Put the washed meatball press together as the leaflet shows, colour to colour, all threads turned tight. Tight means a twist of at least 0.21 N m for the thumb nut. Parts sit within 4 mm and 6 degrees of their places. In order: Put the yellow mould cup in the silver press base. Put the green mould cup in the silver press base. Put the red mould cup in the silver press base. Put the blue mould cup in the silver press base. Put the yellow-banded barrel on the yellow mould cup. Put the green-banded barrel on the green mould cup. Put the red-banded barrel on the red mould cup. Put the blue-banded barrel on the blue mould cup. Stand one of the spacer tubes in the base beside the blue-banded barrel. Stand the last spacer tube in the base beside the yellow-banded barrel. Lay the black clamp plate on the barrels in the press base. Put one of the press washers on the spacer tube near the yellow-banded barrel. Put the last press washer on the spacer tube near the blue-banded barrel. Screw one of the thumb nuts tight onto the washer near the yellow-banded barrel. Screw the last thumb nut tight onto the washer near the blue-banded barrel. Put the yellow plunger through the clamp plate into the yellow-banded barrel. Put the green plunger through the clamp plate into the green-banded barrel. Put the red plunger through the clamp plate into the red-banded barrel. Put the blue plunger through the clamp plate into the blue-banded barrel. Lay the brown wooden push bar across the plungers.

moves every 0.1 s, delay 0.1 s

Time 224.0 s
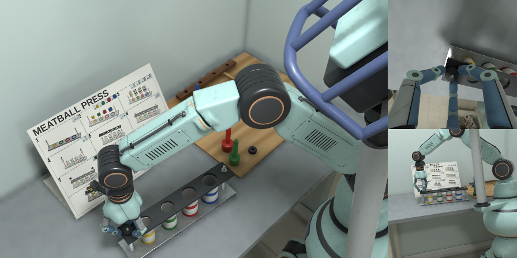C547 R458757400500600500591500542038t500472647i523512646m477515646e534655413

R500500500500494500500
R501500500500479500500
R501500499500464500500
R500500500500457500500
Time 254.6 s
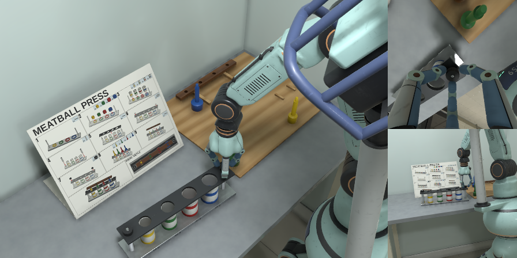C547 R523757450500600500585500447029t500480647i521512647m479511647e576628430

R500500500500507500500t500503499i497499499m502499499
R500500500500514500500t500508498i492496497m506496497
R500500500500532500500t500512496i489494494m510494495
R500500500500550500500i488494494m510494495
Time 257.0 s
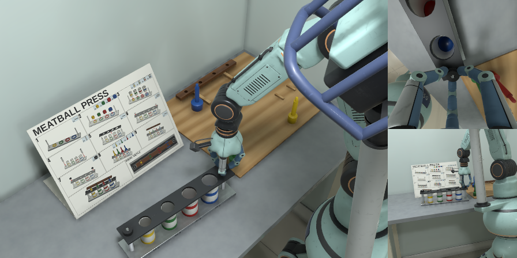C547 R523757450500600500532500595022t500482647i517510646m483510646e575628431

R500500500500559500500
R500500501500558500500
R500500500500558500500
R500500500500555499500i489494494m510494495
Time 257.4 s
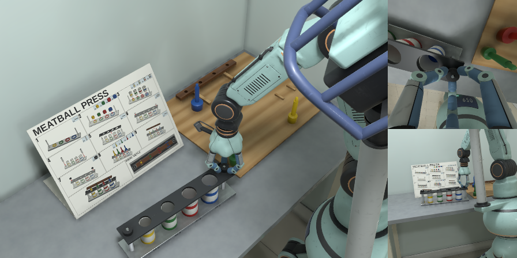C547 R523757450500600499597500524022t500482647i517510646m483510646e576628430

R501500500500534499500
R501500500500513500500
Rt500509496i491495496m508495496
Rt500511495i489494495m510494495
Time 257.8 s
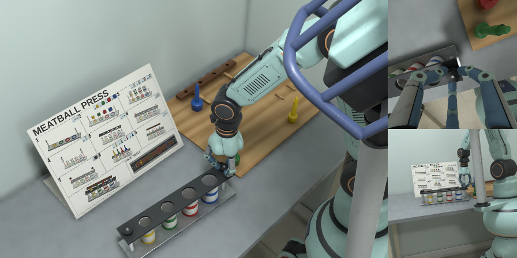C547 R523757450500600500598500482022t500482647i517510646m483510646e576628431

Rt500509496i491495496m508495496
Rt500503499i497498499m503498499
R501500500500495500500t500499500i501501500m499501500
R500500500501475500500t500497500i503502500m497502500
R500500500501455500500t500495500i504503500m496503500
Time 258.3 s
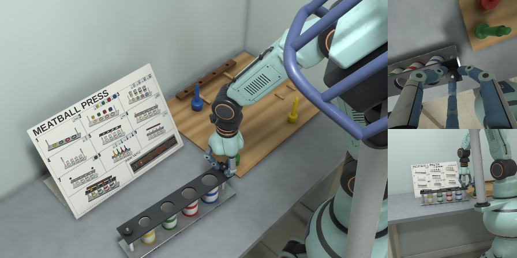C547 R523757450500600500599500490025t500480647i518511646m482510646e576628430

R500500500500445500500t500492499i506503500m494504500
R500500500500444500500t500494499i503502500m496502500
R500500500500444500500t500497500m498501500
R500499500500444500500
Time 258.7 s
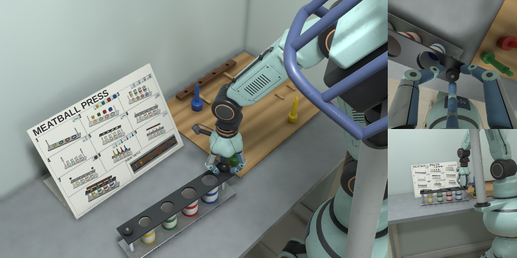C547 R523757450500600500576500564038t500473646i523513646m477514646e576628430

R500499501500444500500t500501500
R500500501500443500500
R500501500500444500500
R500500500500444500500
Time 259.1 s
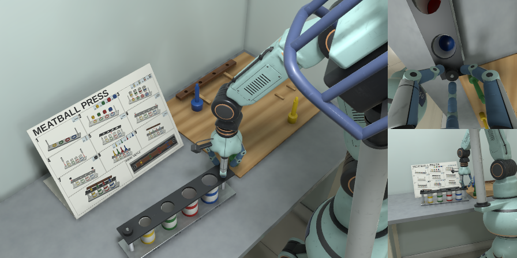C547 R523757450500600500492500600037t500474646i523514646m477514646e576628430

R500500500500444500500
R500500500500444500500
R500500500500445500500
R500500500500444500500
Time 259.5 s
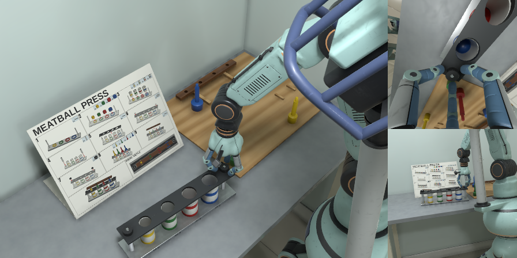C547 R523757450500600500420500560037t500474646i523514646m477514646e576628430

R500500500500444500500
R500500500500444500500
R500500500500445500500
R500500500500445500500
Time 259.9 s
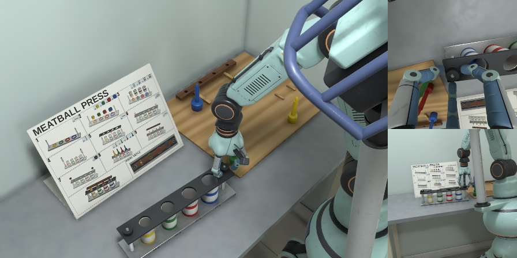C547 R523757450500600500402500481037t500474646i523514646m477514646e576628430

R500500500500444500500
R500500500500444500500
R500500500500444500500
R500500500500443500500
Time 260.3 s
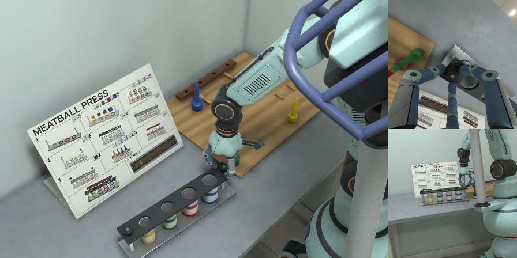C547 R523757450500600500440500420037t500474646i523514646m477514646e576628430

R500500500500443500500
R500500500500444500500
R500500500500445501500
R500500500500445501500
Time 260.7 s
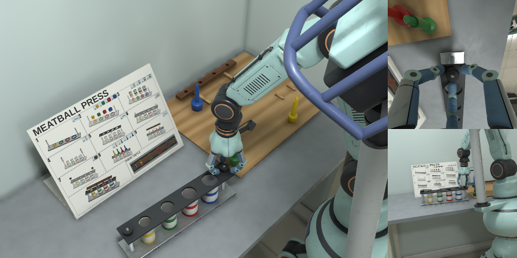C547 R523757450500600500520500402037t500474646i523514646m477514646e575628431

R500500500501444500500
R500500500501448500500
R500500500500468500500
R500500500500489500500
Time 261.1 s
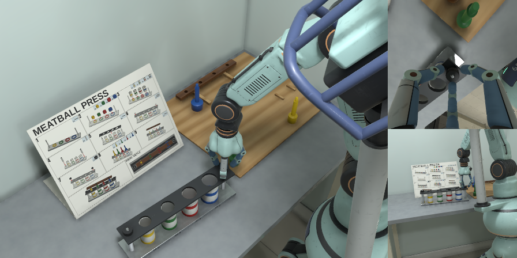C547 R523757450500600500584500446037t500474646i523514646m477514646e576628430

hold
hold
Rt500504500i496497500m508495500
R500500500500501500500
Rt500504500m504498500
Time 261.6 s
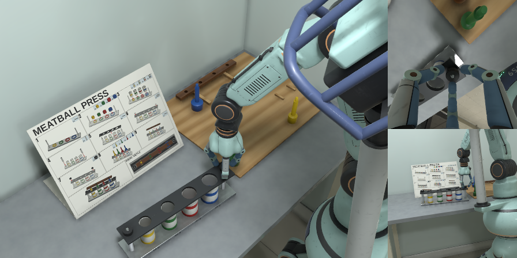C547 R523757450500600500585500448035t500474646i522513646m478513646e576628430

R500500500500503500500t500504500i496498500m501499500
R500500500500507500500t500504500i496498500m499500500
R500500500499514500500t500499500i499500500m501499500
R500500500499532500500t500504498i494497497m507496497
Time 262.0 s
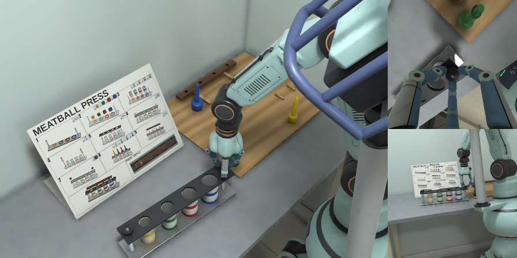C547 R523757450500600500582500443026t500480646i518510647m482511647e576628430

R500500500500550500500t500509495i488493493m514492493
R500500500500558500500t500512495i484491491m517490491
R500500500500559500500m515490491
R500499500500559500500
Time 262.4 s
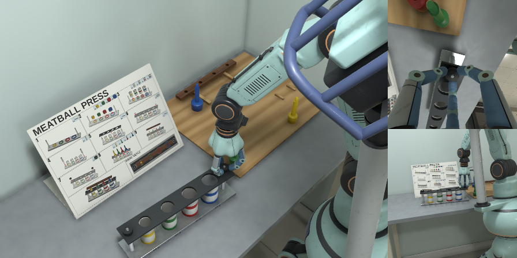C547 R523757450500600500521500402022t500481645i517509646m484510646e576628430

R500499500500560499500i485493493
R500500500500559499500m514490492
R500500500500559500500
R500499500500559500500
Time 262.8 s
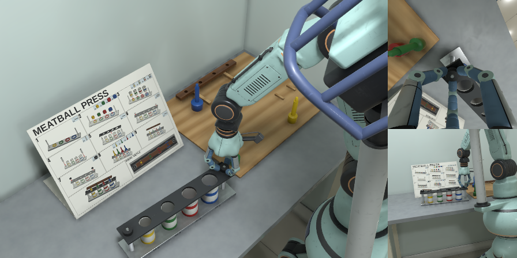C547 R523757450500600500446500416022t500481646i517509646m484510646e575628430

R500499500499560500500
R500500500500560500500
R500500500500560500500
R500500500500560500500
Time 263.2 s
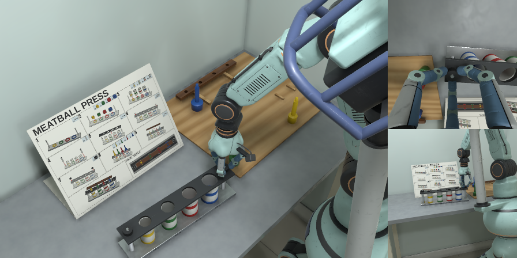C547 R523757450500600500400500500022t500481646i517509646m484509646e575628430

R500499500500560500500
R500499500500560500500
R500500500500560500500
R500500500500559500500
